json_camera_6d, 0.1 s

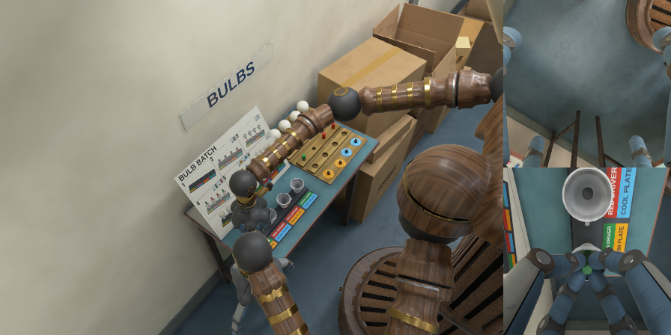R 7 221 1274, 11 62 78, 8 78 -62, 11, tips 0 -16 179, 16 0 179, 0 15 179, -15 0 179. L 34 345 949, 12 61 78, 66 -63 40, 195, tips 0 110 179, 110 0 179, 0 -110 179, -110 0 179. Base. Camera 1219, -11 -61 -78
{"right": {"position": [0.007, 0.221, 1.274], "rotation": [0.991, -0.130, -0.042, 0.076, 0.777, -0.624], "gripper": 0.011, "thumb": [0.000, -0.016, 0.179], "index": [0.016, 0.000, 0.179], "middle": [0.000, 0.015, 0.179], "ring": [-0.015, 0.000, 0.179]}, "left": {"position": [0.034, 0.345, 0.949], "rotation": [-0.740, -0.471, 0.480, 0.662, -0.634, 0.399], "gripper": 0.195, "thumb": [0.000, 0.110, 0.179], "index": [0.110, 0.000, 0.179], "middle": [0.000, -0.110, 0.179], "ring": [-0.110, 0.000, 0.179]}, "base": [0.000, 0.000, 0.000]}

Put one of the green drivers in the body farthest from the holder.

{"right": {"position": [0.007, 0.221, 1.274], "rotation": [0.991, -0.130, -0.041, 0.076, 0.777, -0.624], "gripper": 0.013, "thumb": [0.000, -0.018, 0.179], "index": [0.018, 0.000, 0.179], "middle": [0.000, 0.015, 0.179], "ring": [-0.017, 0.000, 0.179]}, "left": {"position": [0.034, 0.345, 0.949], "rotation": [-0.740, -0.471, 0.480, 0.662, -0.634, 0.400], "gripper": 0.195, "thumb": [0.000, 0.110, 0.179], "index": [0.110, 0.000, 0.179], "middle": [0.000, -0.110, 0.179], "ring": [-0.110, 0.000, 0.179]}, "base": [0.000, 0.000, 0.000]}
